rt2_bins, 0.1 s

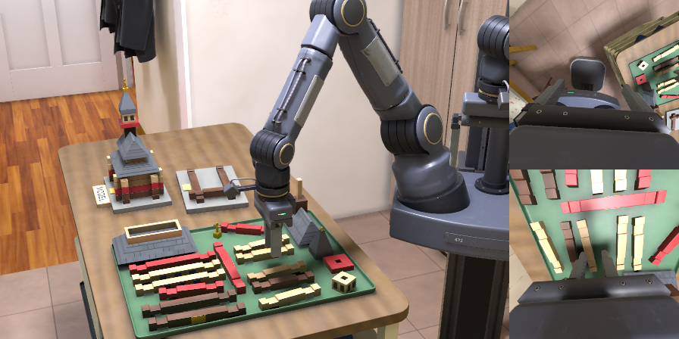R 340 -461 70, 0 0 -100, -85 -53 0, 28. L 373 -58 319, 0 0 -100, 0 -100 0, 110. Base. Camera 1584 -170 838, -88 -23 -42, -25 97 -1

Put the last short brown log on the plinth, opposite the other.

0 138 136 124 127 128 129 190 128 128 128 128 128 128 0 128 128 128
